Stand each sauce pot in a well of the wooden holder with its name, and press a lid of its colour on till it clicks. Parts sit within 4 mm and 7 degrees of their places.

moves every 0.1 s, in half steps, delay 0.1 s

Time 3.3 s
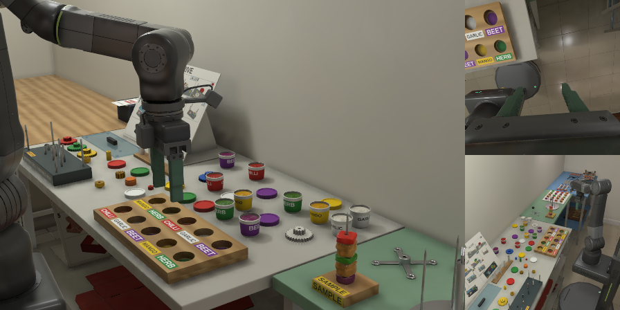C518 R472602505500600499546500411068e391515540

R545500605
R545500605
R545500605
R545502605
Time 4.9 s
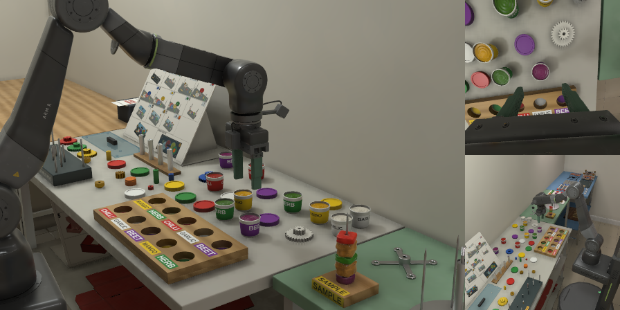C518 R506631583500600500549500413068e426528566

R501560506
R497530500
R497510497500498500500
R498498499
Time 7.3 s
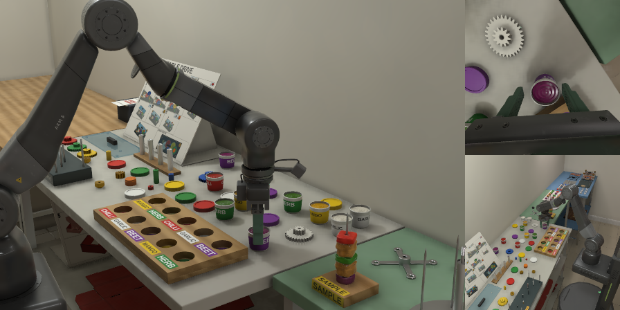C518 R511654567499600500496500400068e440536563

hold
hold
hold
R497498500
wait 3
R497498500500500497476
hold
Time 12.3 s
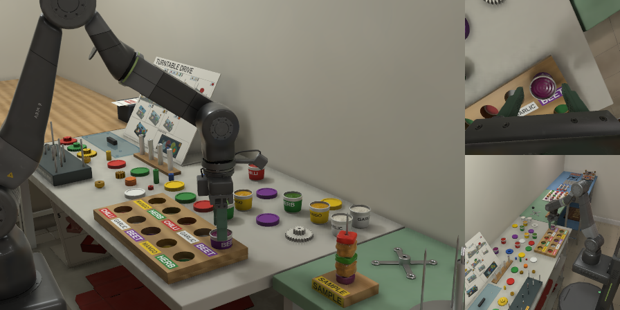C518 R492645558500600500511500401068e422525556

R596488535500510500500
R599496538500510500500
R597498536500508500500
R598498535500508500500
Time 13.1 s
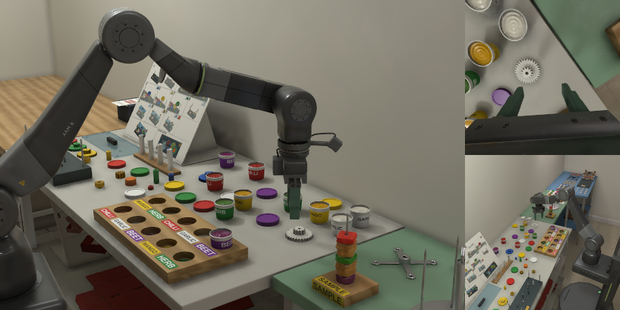C518 R533641572500600500497500400068e449544565

R597504534501508498500
R581508528501508498500
R557516522500506497500
R534514513
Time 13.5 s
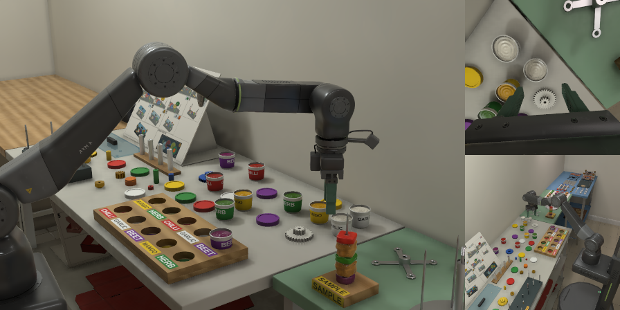C518 R553642579500600500490500400068e463563570

hold
hold
R497498500
R497500500500502500500
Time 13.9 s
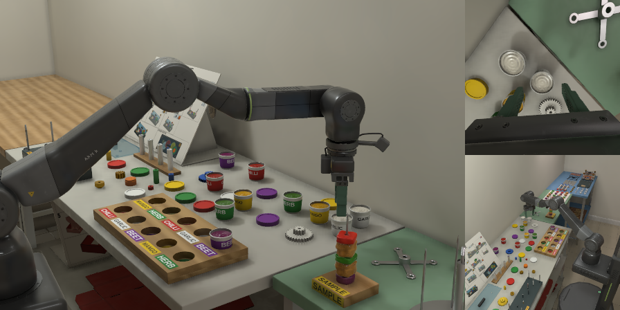C518 R558644581501600500490500401068e466569571

hold
R497498500500500500500
R500508500
R504526501
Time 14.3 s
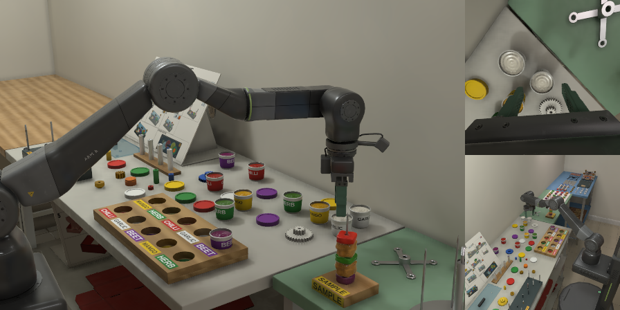C518 R558644581500600500489500401068e466569571

R506538499502500501500
R501534498
R498524499
R497514500
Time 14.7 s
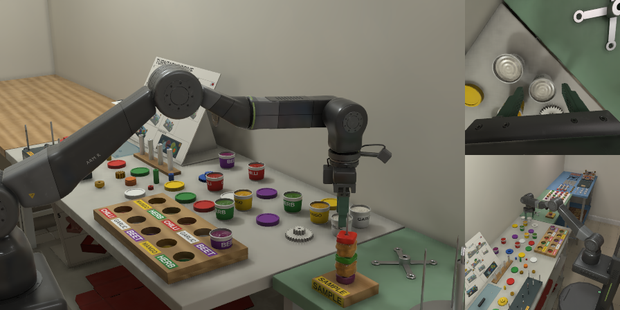C518 R559651581500600500489500401068e468573571

R497508500
R497502500
hold
hold
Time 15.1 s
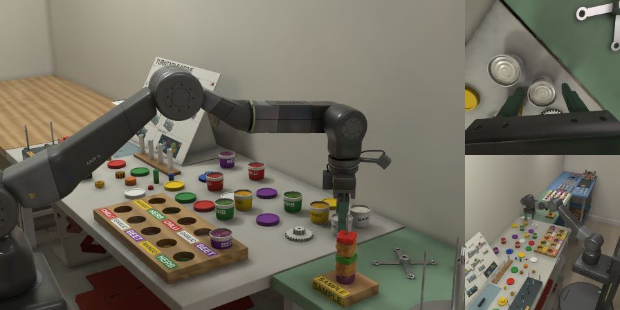C518 R559654581500600500489500401068e469573571

R497498500500500500477
hold
hold
hold
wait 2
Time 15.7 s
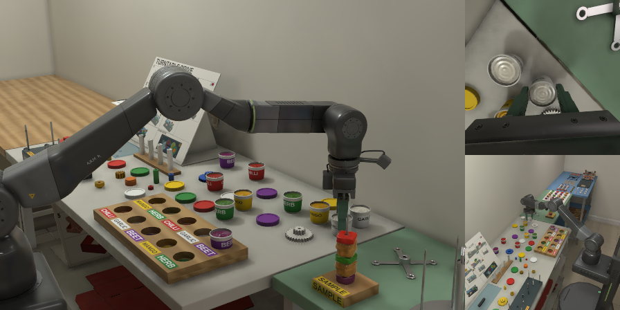C518 R559654581500600500489500401047e469573571

R497486500
R497466500
R489442501
R475422502498496499500
R449422505498494499500
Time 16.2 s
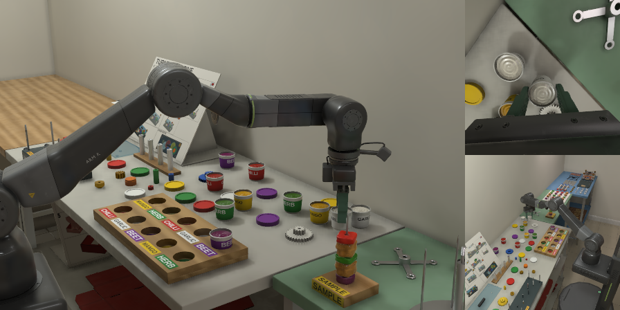C518 R558648581500600500489500401047e467570571

R423442509500494500500
R404466509500492500500
R396484510500490500500
R393494510500492500500
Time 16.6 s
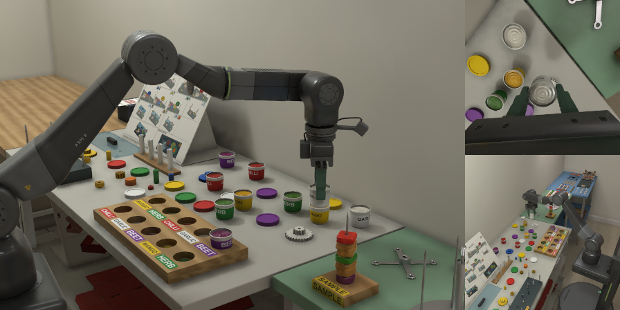C518 R543635583501600500494500400047e454552570

R393498510500492500500
R393498510499492502500
R393498510500492503500
R393498510500492503500
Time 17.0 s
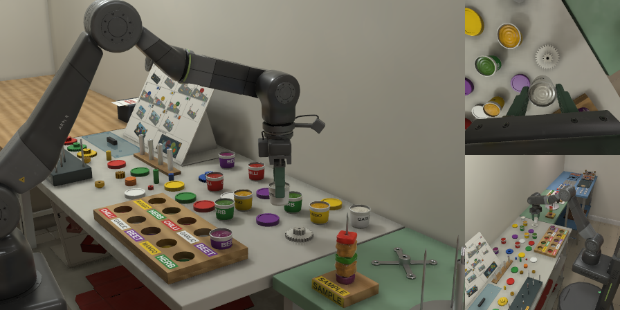C518 R521635585501600500500500400047e438537569

R393498510500492500500
R393498510500492500500
R394498508500492500500
R394498508500490500500
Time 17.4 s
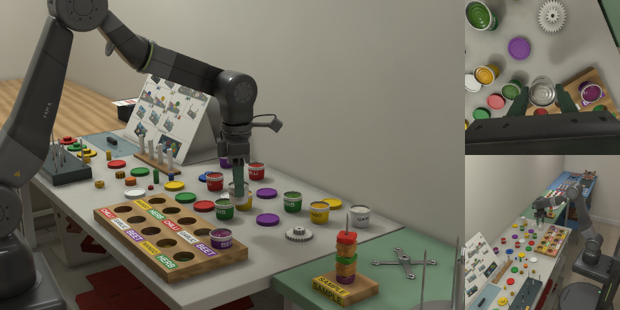C518 R498635587501600500506500400047e422527567

R394498508499490502500
R393498510500492503500
R393500510502492501500
R393500507500492500500
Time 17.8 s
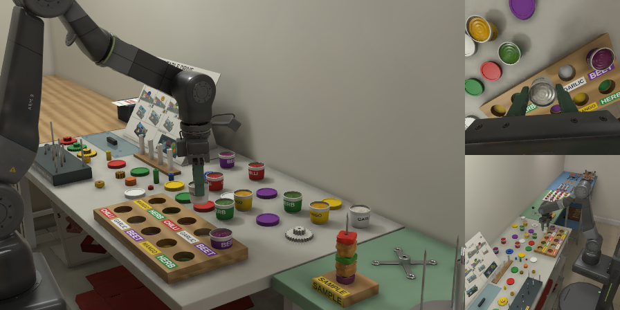C518 R475635589500600500513500401047e406520564

R393498507500492500500
R397504508500492500500
R401514509500492503500
R421526507500494503500
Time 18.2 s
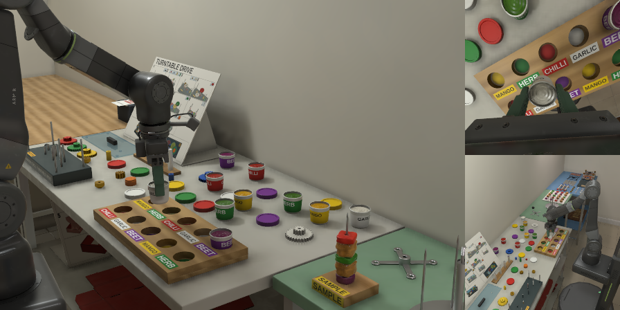C518 R453635591501600500519499402047e391516558

R452534504500496500500
R477530502500496500500
R493516499
hold
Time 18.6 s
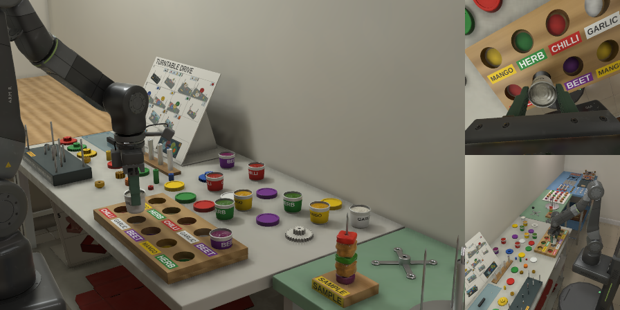C518 R441642592501600499523499403047e388515558

hold
R500498500
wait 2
R500500500
R503500500
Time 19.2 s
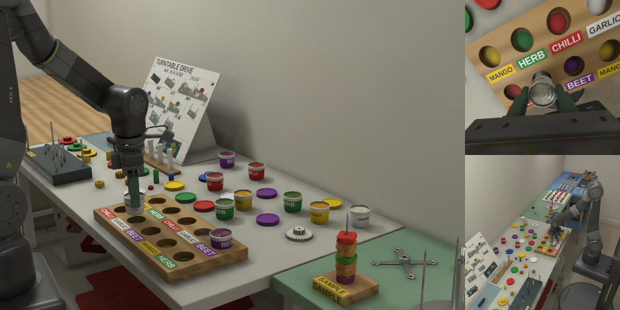C518 R441642592500600499523499403047e389515558

hold
hold
R498500499
R498502499
R497516500
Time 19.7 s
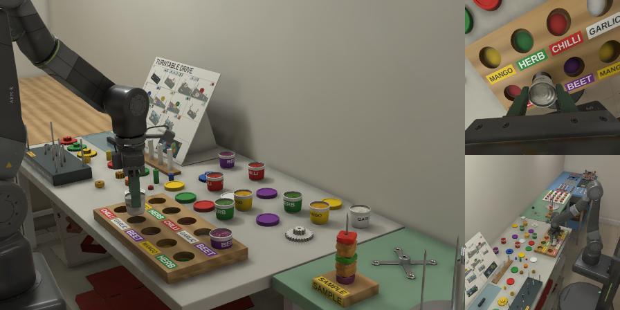C518 R441642592500600499523499403047e389515558

R497530500502500501500
R497534500
R500528500
R500520500
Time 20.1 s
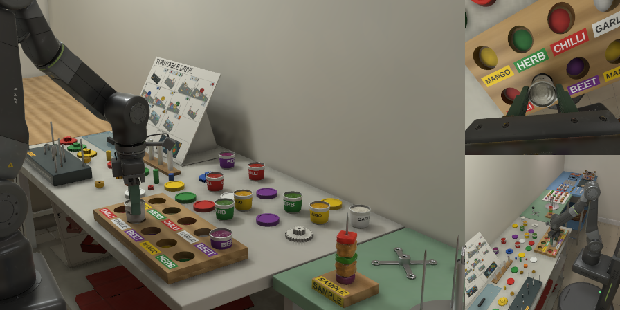C518 R441648592500600500523500403047e392516562

R498512499
hold
hold
hold
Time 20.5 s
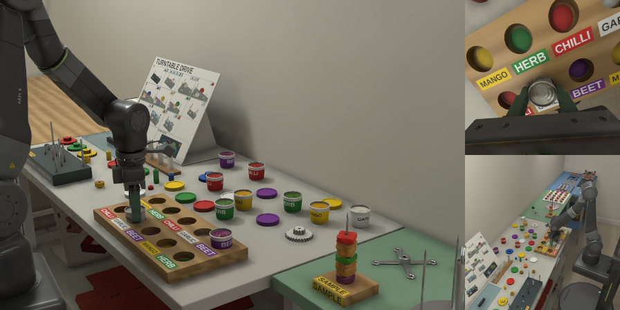C518 R441651592500600500523500403047e394517564

hold
R500500500500500500521
hold
hold
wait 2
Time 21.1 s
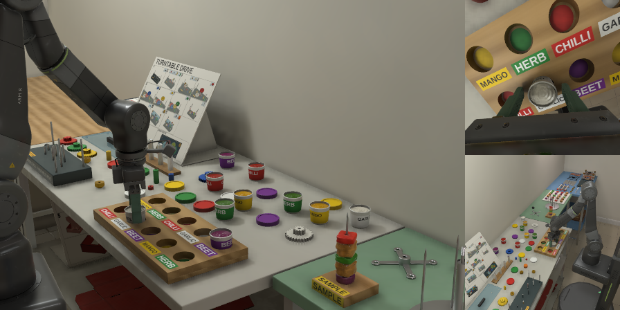C518 R441651592500600500523500403068e394517564

hold
R500488497
R501468498
R518456507
R547458521
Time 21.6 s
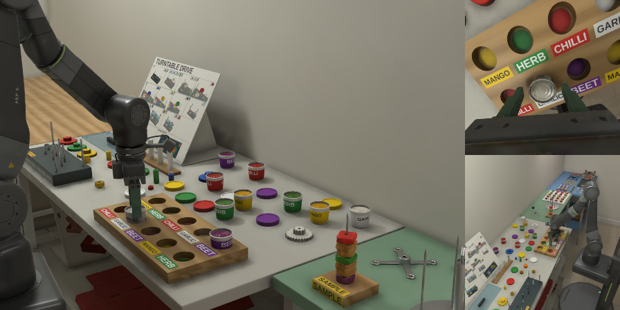C518 R441647592500600500523500403068e392516562

R576470534
R590486541
R594496544
R594500544
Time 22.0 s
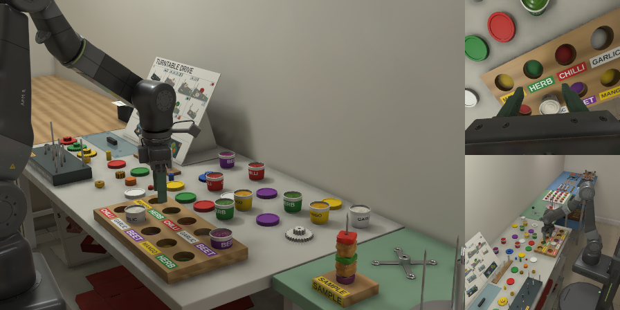C518 R458641600499600500523500403068e398518565

R595500542
R595500542
R594500544
R592498543
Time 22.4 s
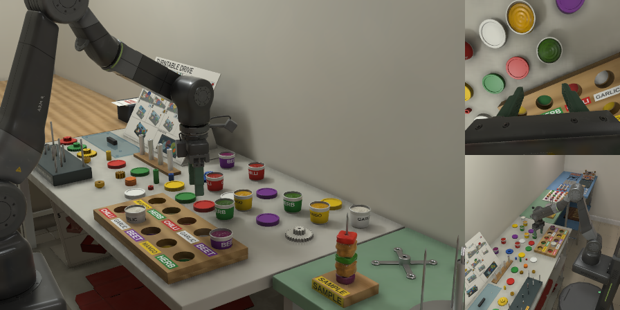C518 R478641610499600500523500403068e412525575

R590500541
R589504540
R576510534
R555516525
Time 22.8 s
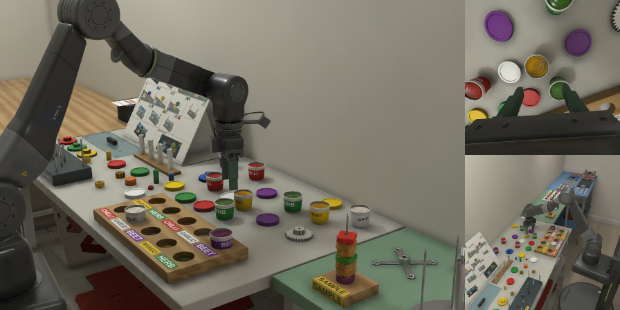C518 R498642619499600500523500403068e426534583

R531516513
R512508505
hold
hold
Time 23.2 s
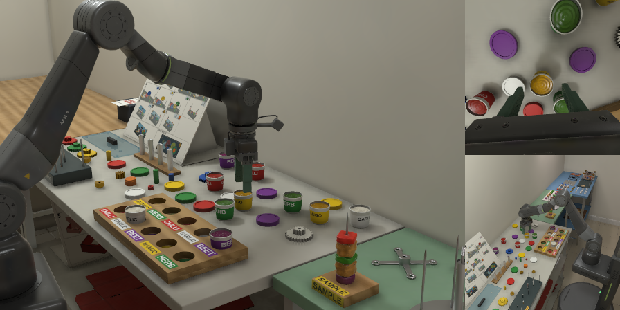C518 R504645621499600500523500403068e432540586

hold
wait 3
R497498497
hold
hold
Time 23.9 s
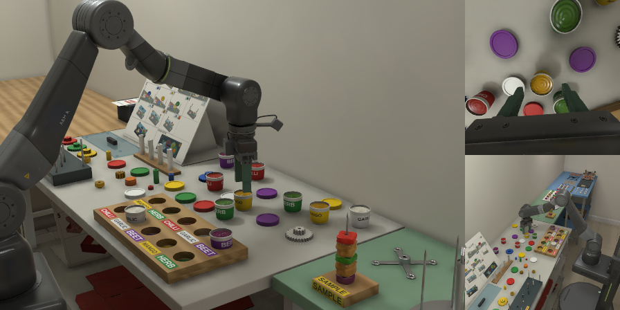C518 R503645621500600500523500403068e432539586

hold
R499516502
R500532503
R499536502
R498528499
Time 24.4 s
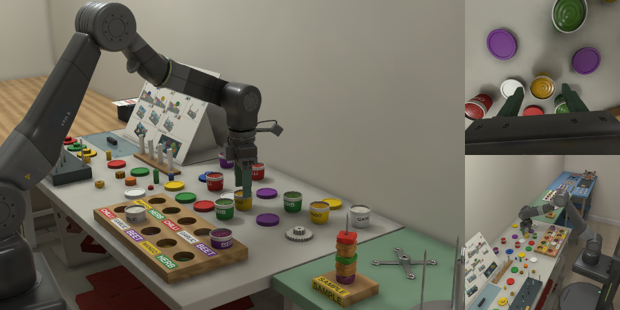C518 R504649622500600500523500403068e433541587

R498520499
R498512499
R498506499
hold
